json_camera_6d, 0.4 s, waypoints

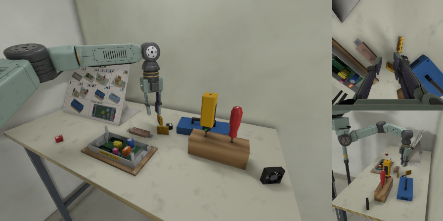R -58 -2 670, 2 91 42, 91 -19 36, 30. Base. Camera 1182, -3 -90 -43
{"arm": {"position": [-0.058, -0.002, 0.670], "rotation": [-0.412, -0.376, 0.830, 0.911, -0.193, 0.365], "gripper": 0.030}, "base": [0.000, 0.000, 0.000]}

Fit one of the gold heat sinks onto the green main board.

{"arm": {"position": [-0.032, -0.004, 0.720], "rotation": [-0.337, -0.395, 0.855, 0.941, -0.168, 0.294], "gripper": 0.030}, "base": [0.000, 0.000, 0.000]}
